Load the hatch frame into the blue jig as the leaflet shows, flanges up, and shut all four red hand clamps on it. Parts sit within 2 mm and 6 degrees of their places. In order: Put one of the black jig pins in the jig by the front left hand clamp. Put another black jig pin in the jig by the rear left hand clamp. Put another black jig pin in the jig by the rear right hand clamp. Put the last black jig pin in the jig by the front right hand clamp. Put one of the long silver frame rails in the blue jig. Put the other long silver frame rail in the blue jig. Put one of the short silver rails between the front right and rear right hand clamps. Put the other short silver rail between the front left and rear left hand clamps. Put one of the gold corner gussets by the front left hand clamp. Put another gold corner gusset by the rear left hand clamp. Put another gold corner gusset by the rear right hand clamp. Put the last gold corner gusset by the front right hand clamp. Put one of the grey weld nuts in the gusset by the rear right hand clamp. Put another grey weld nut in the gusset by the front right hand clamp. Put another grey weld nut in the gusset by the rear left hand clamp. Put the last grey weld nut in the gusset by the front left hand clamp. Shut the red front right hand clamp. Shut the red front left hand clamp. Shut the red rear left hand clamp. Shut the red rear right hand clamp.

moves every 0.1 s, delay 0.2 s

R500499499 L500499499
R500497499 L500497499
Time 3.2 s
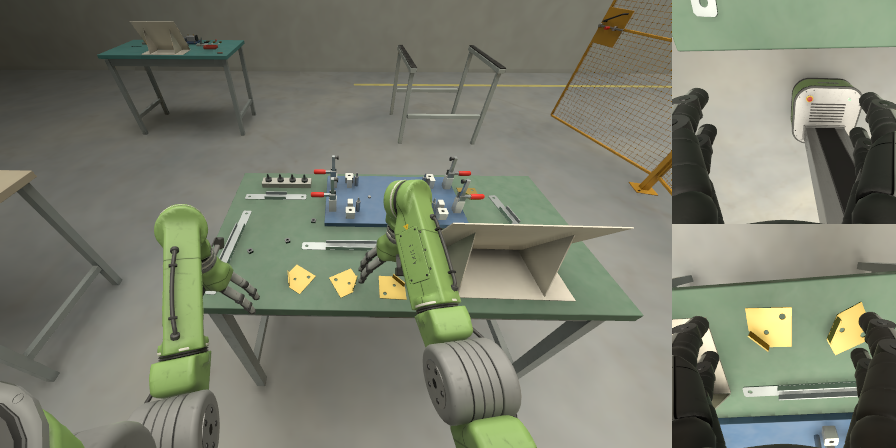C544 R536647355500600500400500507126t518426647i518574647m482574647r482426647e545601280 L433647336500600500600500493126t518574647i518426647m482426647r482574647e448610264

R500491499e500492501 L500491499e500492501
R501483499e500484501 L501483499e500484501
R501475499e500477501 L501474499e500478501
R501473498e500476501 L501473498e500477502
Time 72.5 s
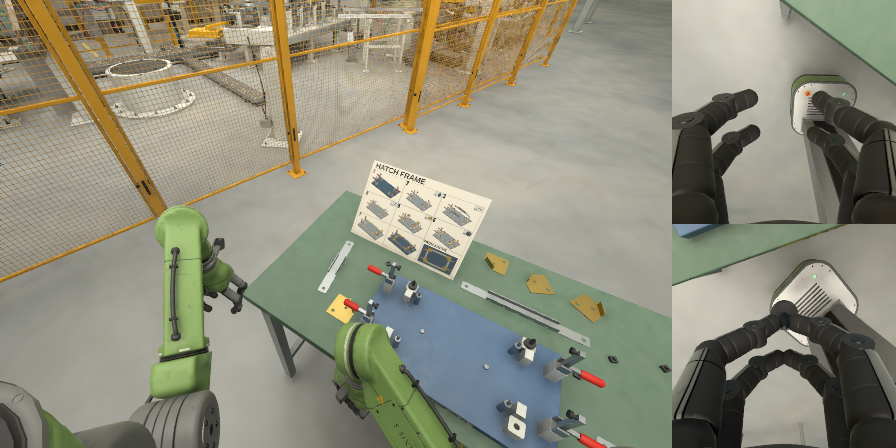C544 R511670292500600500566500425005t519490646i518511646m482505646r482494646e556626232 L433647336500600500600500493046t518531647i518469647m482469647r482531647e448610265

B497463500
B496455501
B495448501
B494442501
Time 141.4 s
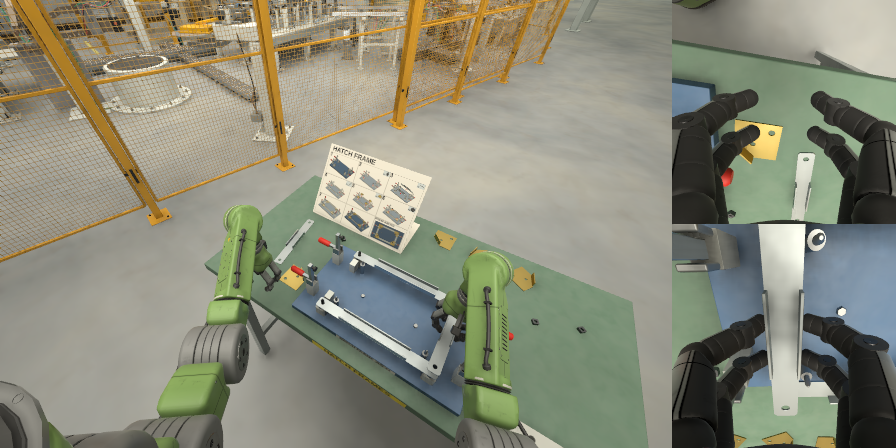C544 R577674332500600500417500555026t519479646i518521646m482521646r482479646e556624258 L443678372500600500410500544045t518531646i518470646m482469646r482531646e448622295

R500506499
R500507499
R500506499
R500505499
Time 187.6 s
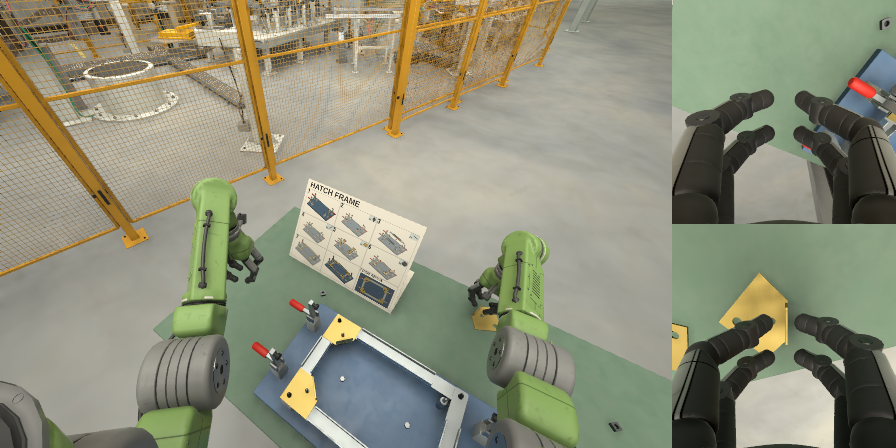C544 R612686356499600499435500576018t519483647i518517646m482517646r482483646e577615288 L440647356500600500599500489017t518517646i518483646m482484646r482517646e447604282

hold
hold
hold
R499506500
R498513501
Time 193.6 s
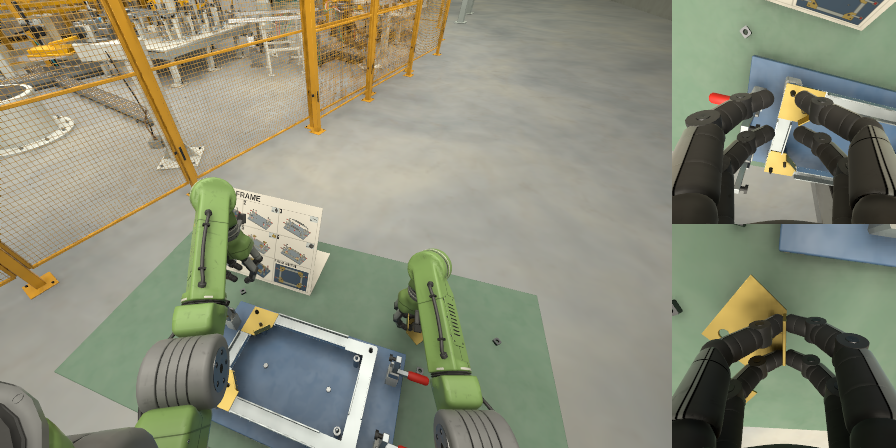C544 R550683341499600501402499518000t519495646i518507645m482506646r482494646e546626265 L438646357499600500599501489017t518517646i518483646m482484646r482517646e443604284

hold
hold
hold
hold
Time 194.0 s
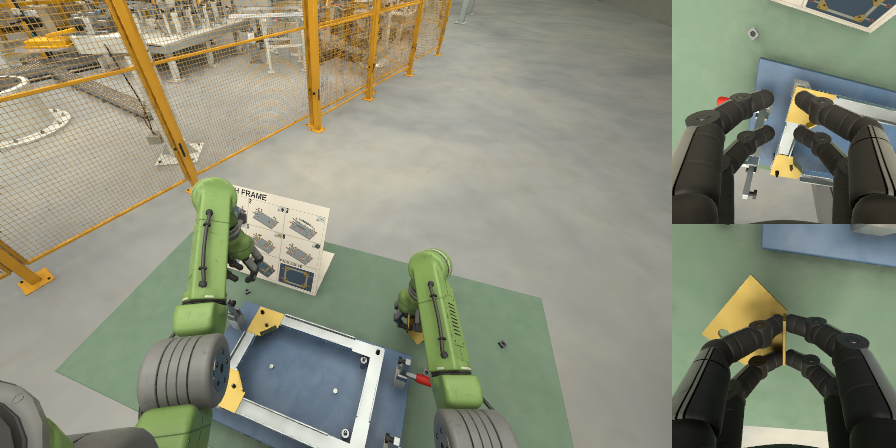C544 R553683340501600500402501518000t519495646i518507645m482506646r482494646e553626262 L441647356501600499599499489017t518517646i518483646m482484646r482517646e450604281

hold
hold
hold
R494495496
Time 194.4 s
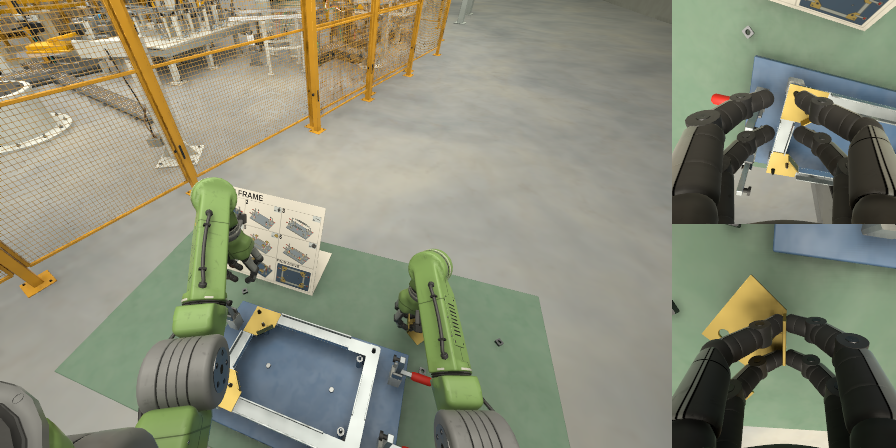C544 R552683341500600500402500518000t519495646i518507645m482506646r482494646e550626264 L439646357500600500599500489017t518517646i518483646m482484646r482517646e447604283

R488490491500499500500
R477482486500496500500
R468477482500491500500
R460471478500485500500
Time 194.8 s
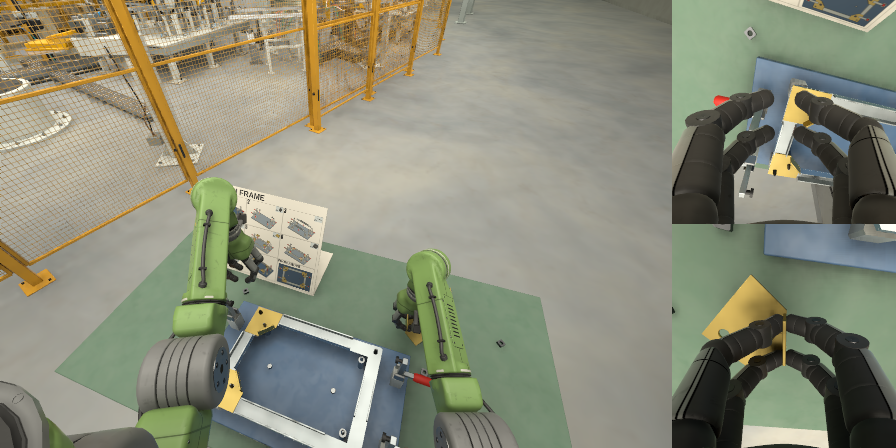C544 R550681339500600500402500518000t519495646i518507645m482506646r482494646e551626262 L440647356500600499599500489017t518517646i518483646m482484646r482517646e448604282

R456468474499479500500
R454471471499475500500
R455478468499474500500
R459488467499476500500
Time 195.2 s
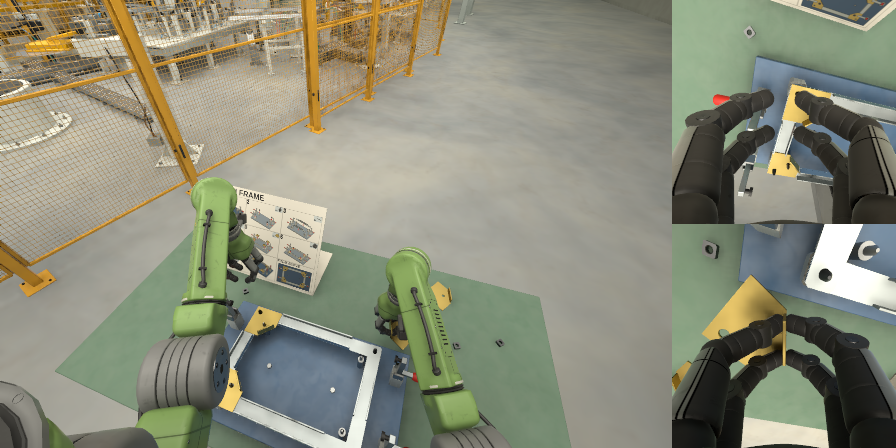C544 R535671331501600501400501499000t519495646i518507645m482506646r482494646e547622256 L440647357500600500599500489017t518517646i518483646m482484646r482517646e448604283

R464497469499480501500r500535475
R472507475499485501500
R480513482499490500500
R489514489499494500500
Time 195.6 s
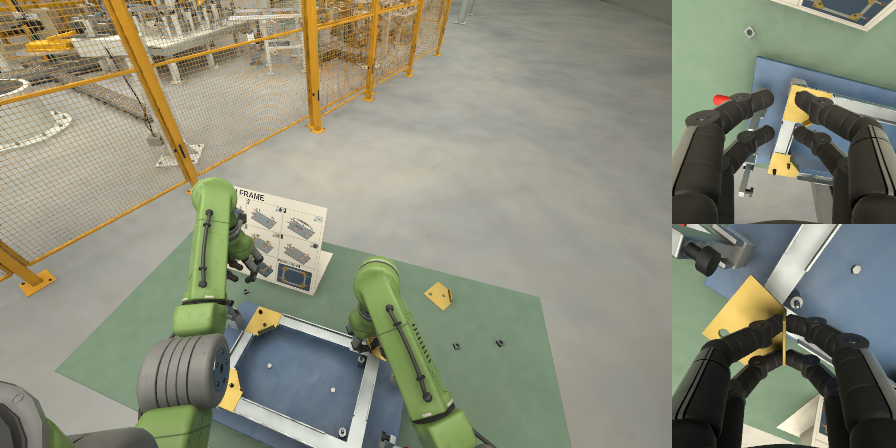C544 R520665320501600501405501469000t519495646i518507645m482506646r482494646e546620249 L440647357500600499599500489017t518517646i518483646m482484646r482517646e448604283

R495512495499496501500
R499507498
hold
hold
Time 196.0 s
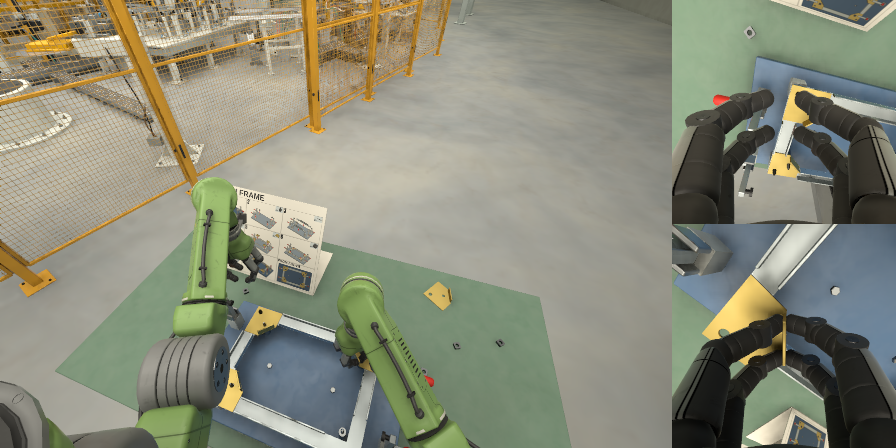C544 R512670314501600500410500457000t519495646i518507645m482506646r482494646e547622247 L440647357500600500599500489017t518517646i518483646m482484646r482517646e448604283

hold
hold
R501499499
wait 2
R501499499
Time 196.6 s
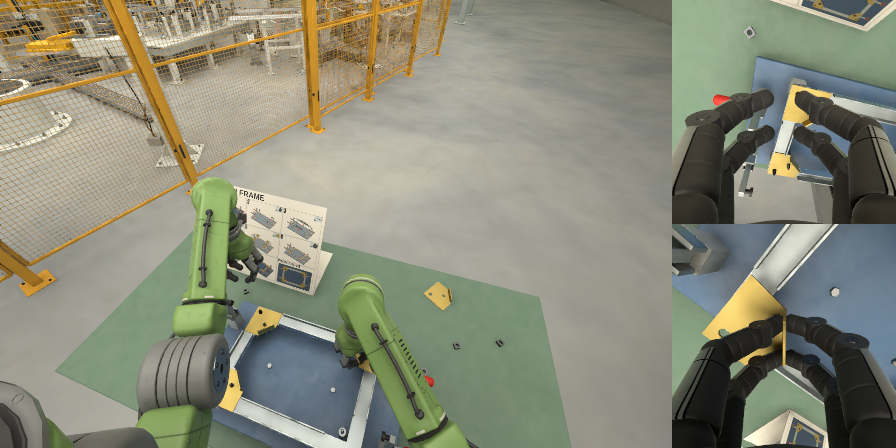C544 R512671314500600500410500456000t519495646i518507645m482506646r482494646e547623247 L440647357500600500599500489017t518517646i518483646m482484646r482517646e448604283

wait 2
R501500498501498498500
R502501498502496496500
R502503498
R501505498
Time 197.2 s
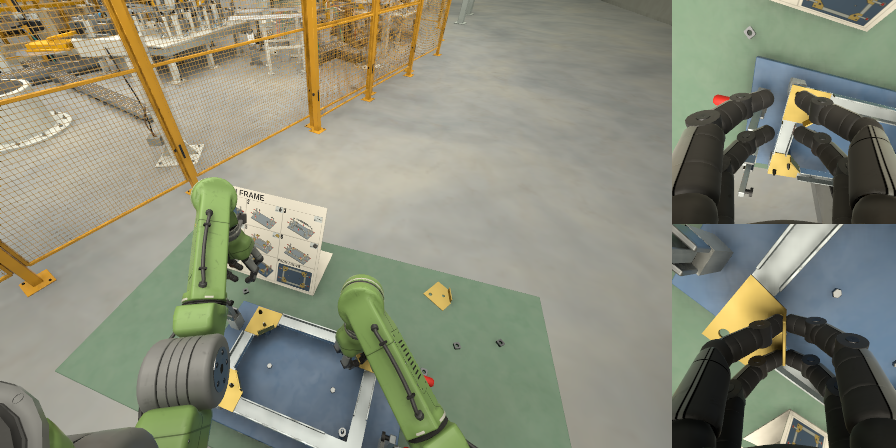C544 R512671314502600500411502455000t519495646i518507645m482506646r482494646e547623246 L440647357500600500599500489017t518517646i518483646m482484646r482517646e448604283

R500507498
R500507499
R501507499
R501507499
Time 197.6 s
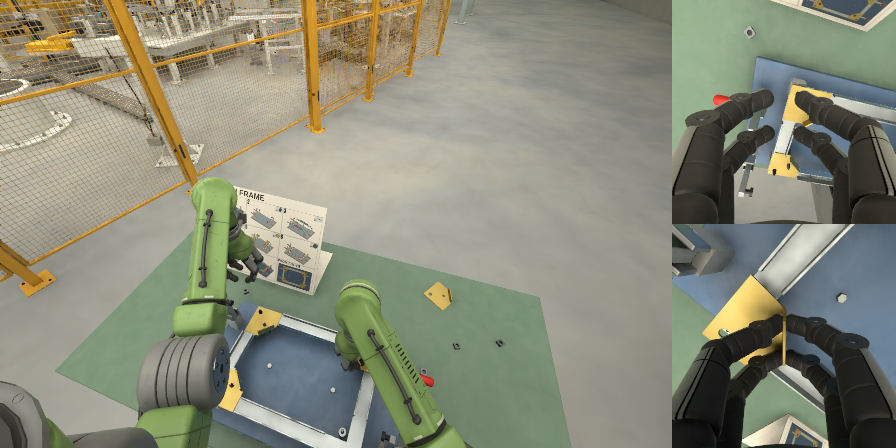C544 R513674314503600501412504453000t519495646i518507645m482506646r482494646e547624246 L440647357500600500599500489017t518517646i518483646m482484646r482517646e448604283

R500506499
R500506499
R501506499
R501505499
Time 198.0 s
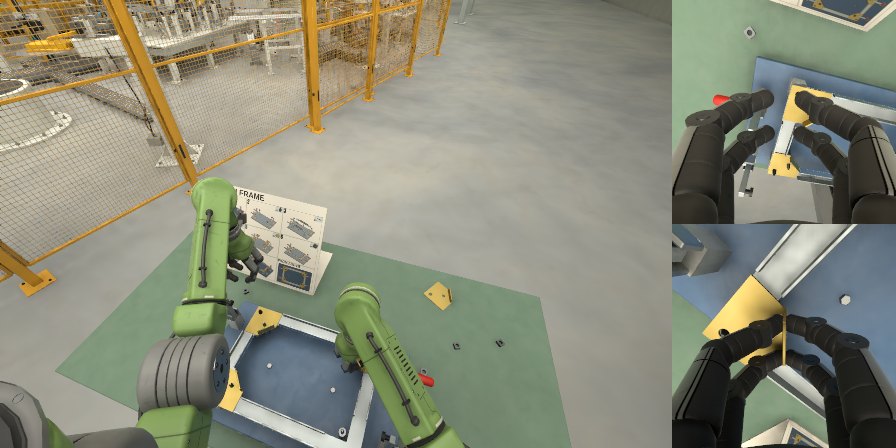C544 R513677314503600501412503453000t519495646i518507645m482506646r482494646e547625246 L440647357500600500599500489017t518517646i518483646m482484646r482517646e448604283

R500504499
hold
R501501499
hold
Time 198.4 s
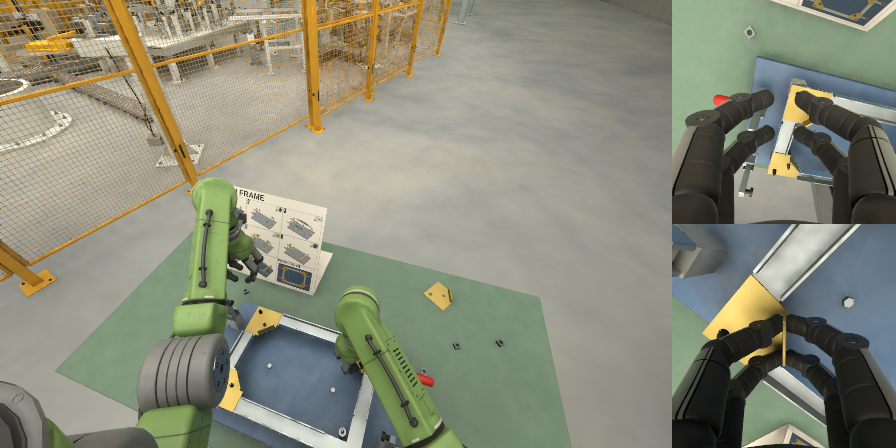C544 R513679314503600501412504453000t519495646i518507645m482506646r482494646e547626246 L440647357500600500599500489017t518517646i518483646m482484646r482517646e448604283

hold
R500500499t500520488i500471482m500470481r500527483
Rt500507496i500489495m500489495r500510495
Rt500499500i500501500m500501500r500499500
R501501499t500499500
Rt500499500i500502500m500502500r500499500
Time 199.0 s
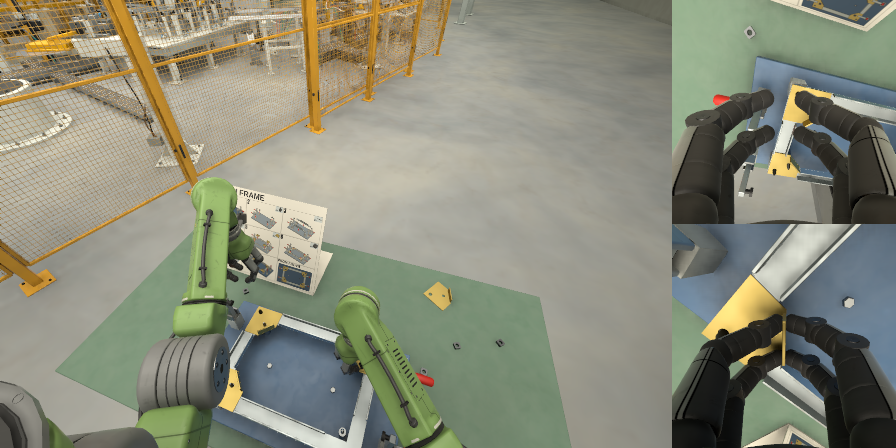C544 R513679314503600501412504453000t519494646i518508646m482506646r482492646e547627246 L440647357500600500599500489017t518517646i518483646m482484646r482517646e448604283

Rt500498500i500502500m500502500r500499500
Rt500494500i500505500m500506500r500495500
R501498499t500492500i500508500m500508500r500491500
R501491499i500506500r500490500
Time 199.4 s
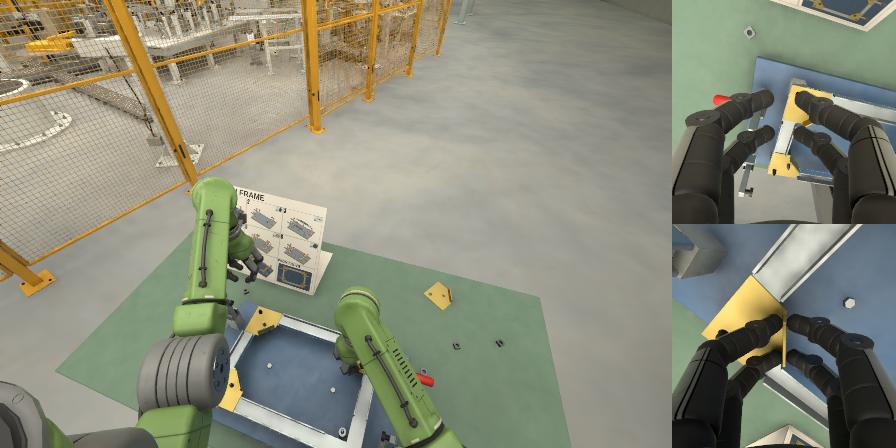C544 R513680314503600501412504453003t519492646i518510646m482509646r482491646e547627245 L440647357500600500599500489017t518517646i518483646m482484646r482517646e448604283

R502483500t500496500r500495500
R510476505
R521472511r500501500e499492508
R535475522499503501500e500494514
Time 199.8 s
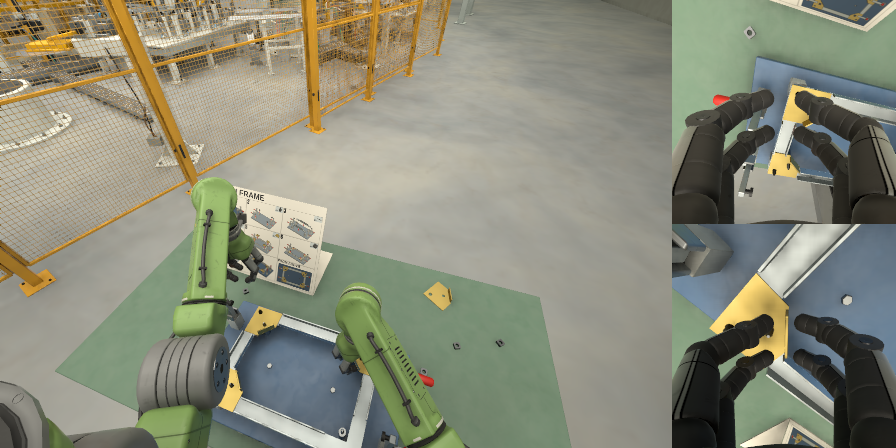C544 R513675314503600502412504453018t519484646i518517646m482517646r482482646e547625246 L440647357500600500599500489017t518517646i518483646m482484646r482517646e448604283

R546482531499506501500
R553492536500511500500
R554498537500515500500
R555502536500519500500
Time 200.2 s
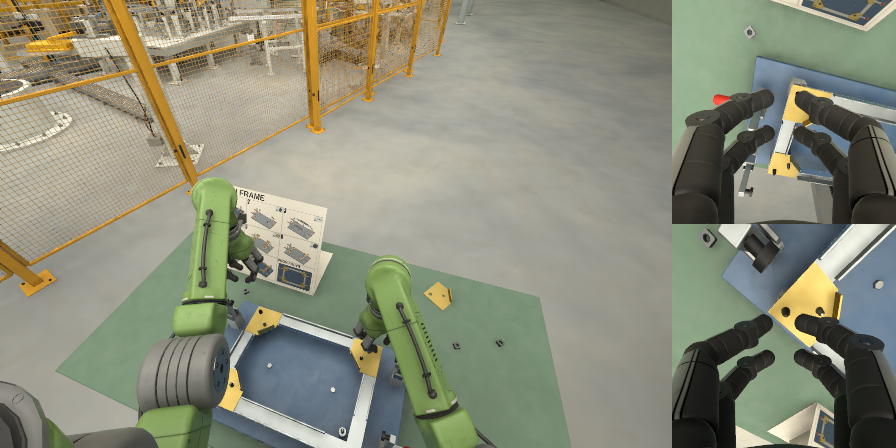C544 R526667323502600501410502457018t519483646i518517646m482517646r482483646e547623251 L440647357500600500599500489017t518517646i518483646m482484646r482517646e448604283

R555504535501520500500
R554508535501521499500
R554510535501521499500
R554511535501519499500
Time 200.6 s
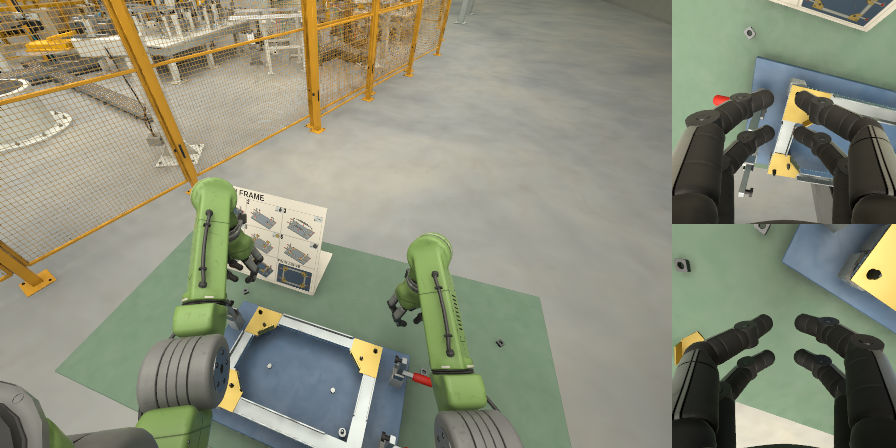C544 R548668337501600499402501479018t519483646i518517646m482517646r482483646e550621262 L440647357500600500599500489017t518517646i518483646m482484646r482517646e448604282

R554511536501517500500
R553513537502512500500
R551515536502508499500
R545518531502504499500
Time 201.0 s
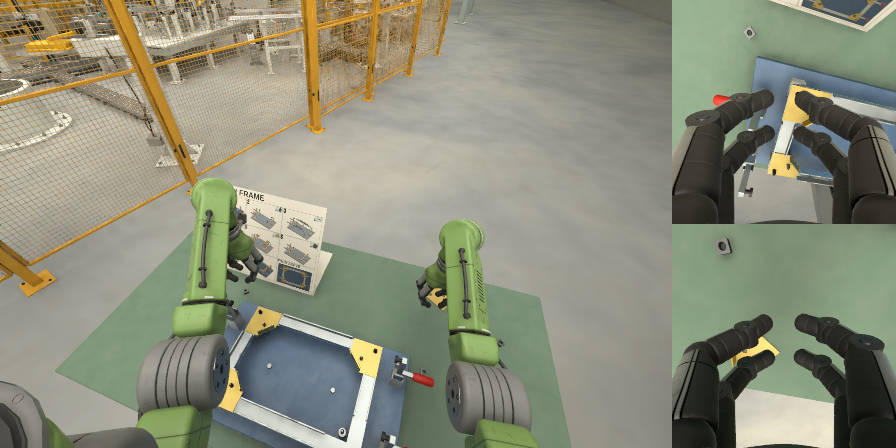C544 R573673354500600498400500509018t519483646i518517646m482517646r482483646e557619277 L440647356500600500599500489017t518517646i518483646m482484646r482517646e448604282

R538519527
R529521520
R520520514
R511518507
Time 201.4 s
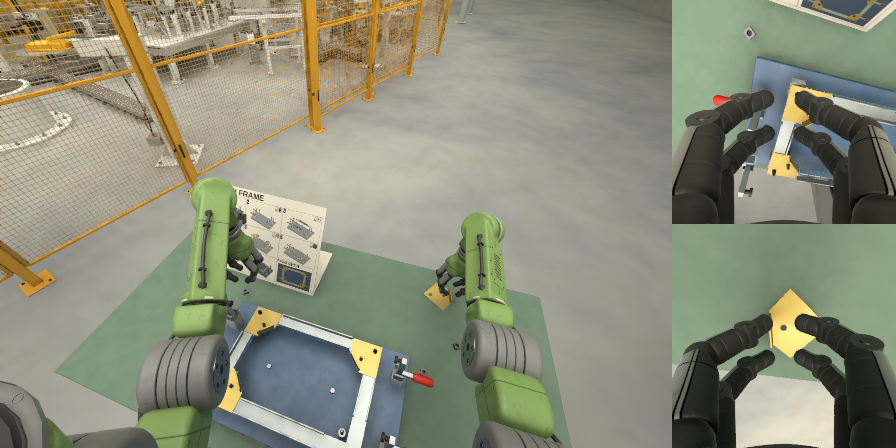C544 R590680367499600499401500513018t519483646i518517646m482517646r482483646e567615292 L440647356500600500599500489017t518517646i518483646m482484646r482517646e448604282

R504513503
R500508500
hold
hold
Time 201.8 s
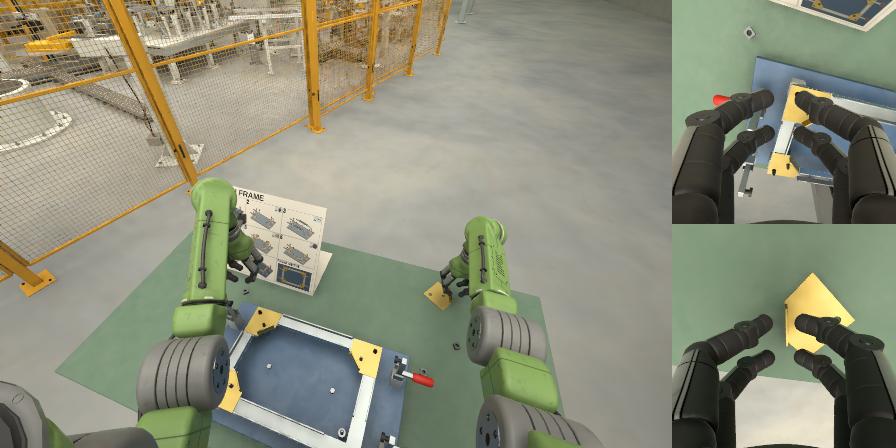C544 R595687370500600500401500513018t519483646i518517646m482517646r482483646e570613297 L440647356500600500599500489017t518517646i518483646m482484646r482517646e448604282

hold
hold
R499499499
R498499499
hold
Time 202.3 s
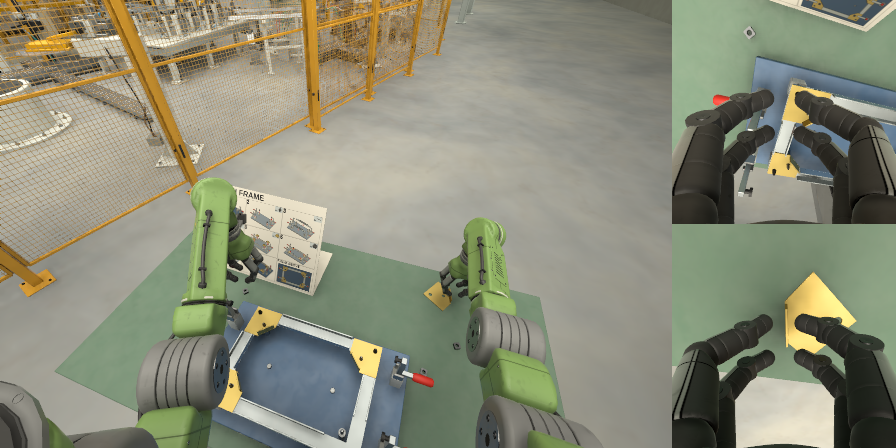C544 R595688370500600500401500513018t519483646i518517646m482517646r482483646e570614297 L440647356500600500599500489017t518517646i518483646m482484646r482517646e448604282

hold
hold
R499506499
R499512499
R499516499
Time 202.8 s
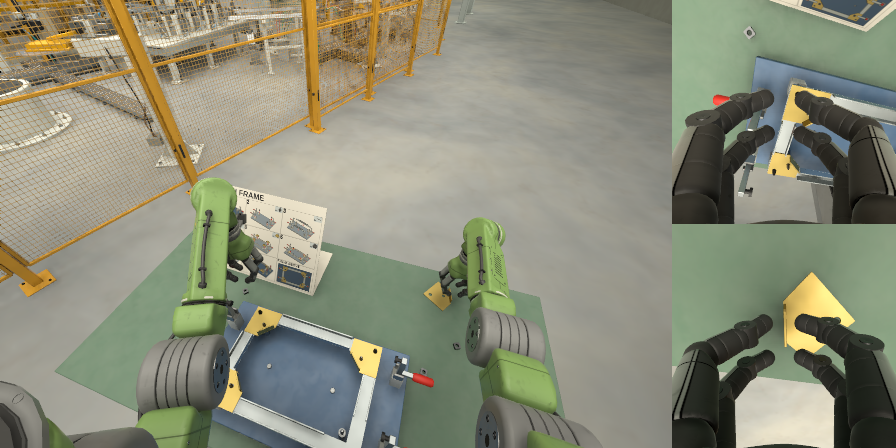C544 R594688370500600500401500513018t519483646i518517646m482517646r482483646e570614297 L440647356500600500599500489017t518517646i518483646m482484646r482517646e448604282

R499514500
R499511499
R500507499
hold
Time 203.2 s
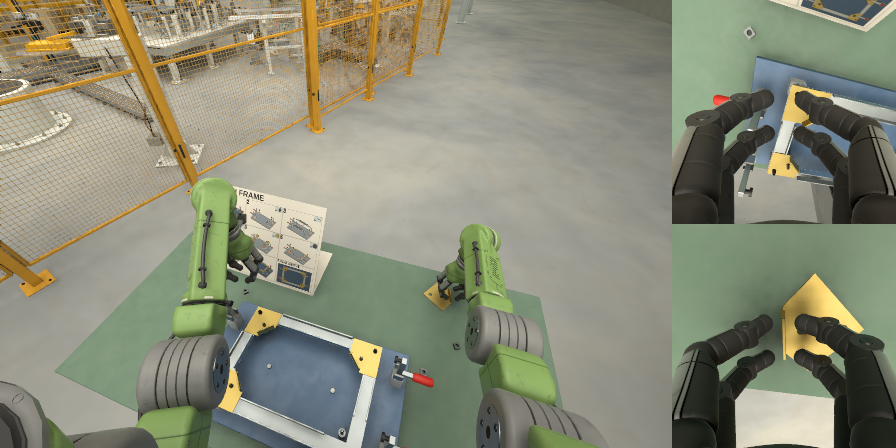C544 R594694370500600500401500513018t519483646i518517646m482517646r482483646e570614298 L440647356500600500599500489017t518517646i518483646m482484646r482517646e448604282

R499500498
R499499498
hold
hold
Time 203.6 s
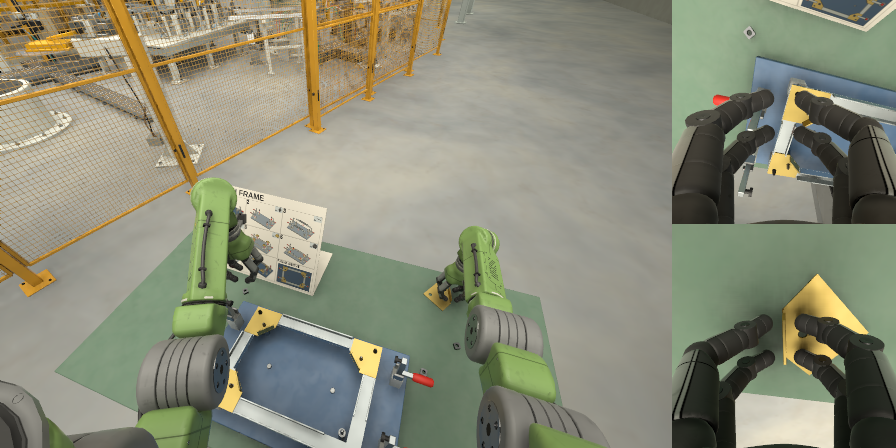C544 R594696370500600500401500513018t519483646i518517646m482517646r482483646e570614298 L440647356500600500599500489017t518517646i518483646m482484646r482517646e448604282

hold
Rt500504500i500496500m500495500r500504500
hold
Rt500504500m500495500
Rt500504500i500496500m500495500r500504500
Rt500504500m500495500
Rt500504500i500496500m500495500r500504500
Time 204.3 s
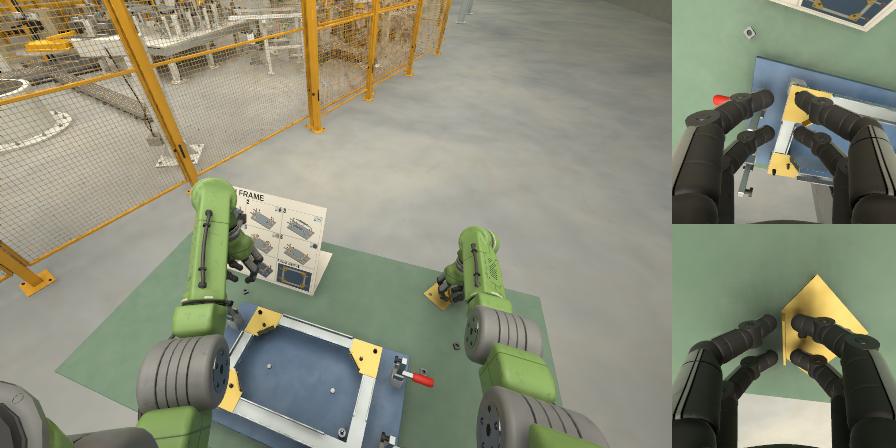C544 R594696370500600500401500513011t519487646i518514646m482513646r482486646e570615298 L440647356500600500599500489017t518517646i518483646m482484646r482517646e448604282

Rt500504500i500496500m500495500r500504500
Rt500504501i500496501m500499500r500504501
Rt500499500i500496500r500504500
Rt500501499i500499499m500497498r500501499
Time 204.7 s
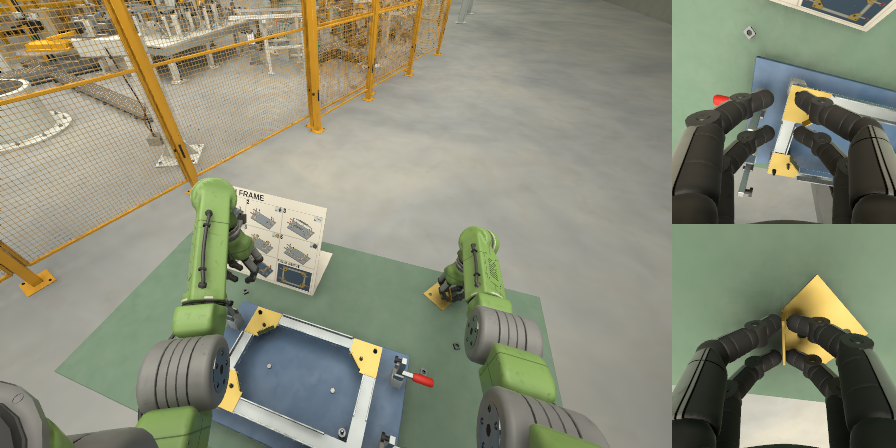C544 R594696370500600500401500513002t519491646i518510646m482508647r482490646e570615298 L440647356500600500599500489017t518517646i518483646m482484646r482517646e448604282

Rt500512494i500484492m500481491r500516492
Rt500522488i500471482m500468481r500529482
Rt500527483i500463474m500461472r500538473
Rm500463473
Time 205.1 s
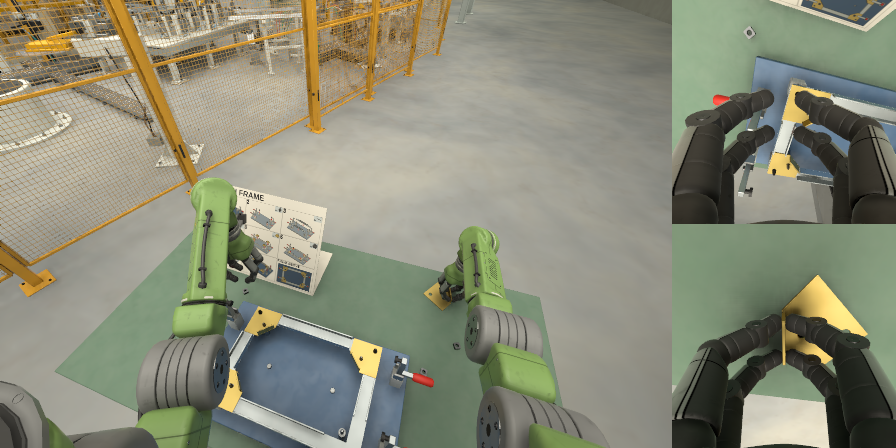C544 R594696370500600500401500513000t519493646i518508646m482507646r482492646e570615298 L440647356500600500599500489017t518517646i518483646m482484646r482517646e448604282

R498494498500499500500
R494487495500498500500
R486478490500494500500
R476470482500489500500
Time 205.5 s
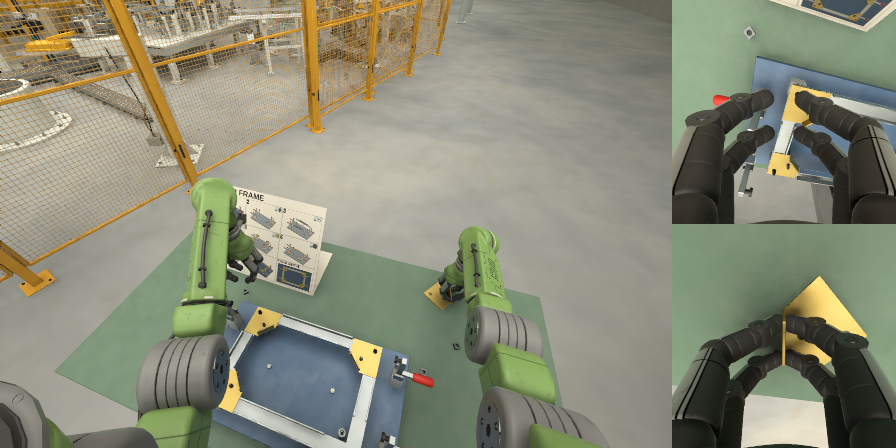C544 R594695370500600500401500513000t519494646i518507645m482505646r482493646e570615298 L440647356500600500599500489017t518517646i518483646m482484646r482517646e448604282

R465465474500483500500e480516471
R456466467500478501500
R451471464499474501500
R449478463499471501500
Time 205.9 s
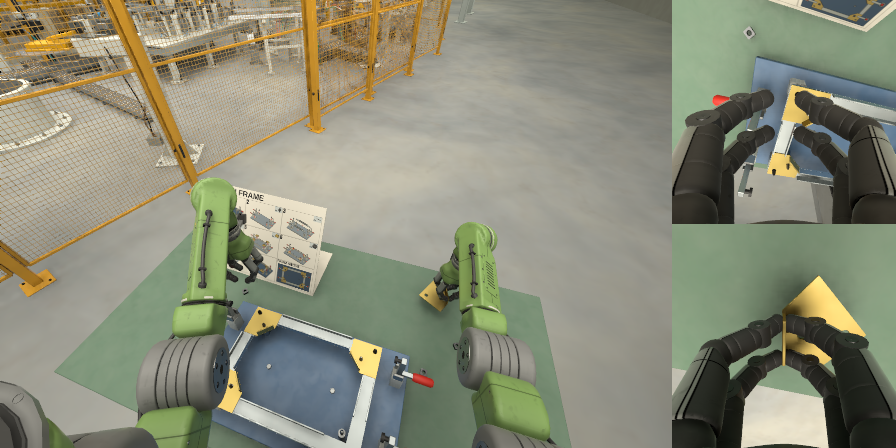C544 R585685364501600501400501498000t519494645i518507645m482505646r482493646e564620288 L440647356500600499599500489017t518517646i518483646m482484646r482517646e447604282

R447483464498469500500
R446486464498468500500
R445487466498466501500
R444488467499465501500
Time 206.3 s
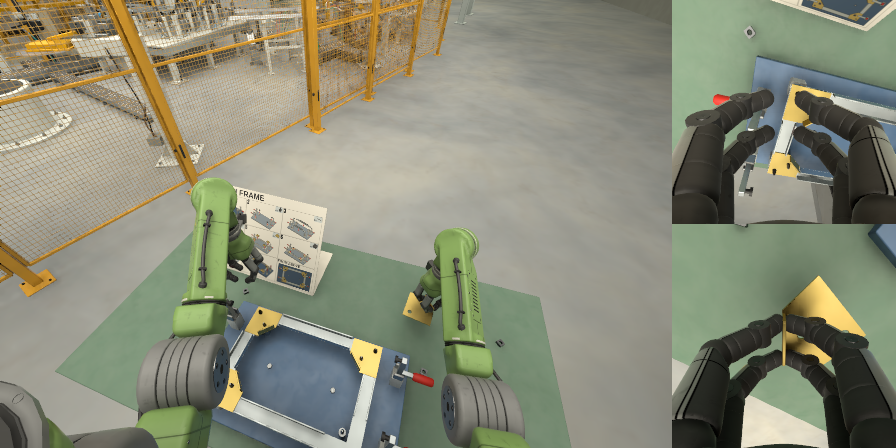C544 R565675350501600501408501460000t519495645i518507645m482505646r482493646e555625273 L440647356500600499599500489017t518517646i518483646m482484646r482517646e448604282

R445489468499465501500
R445489467499465501500
R448489464498465501500
R451489458498465501500
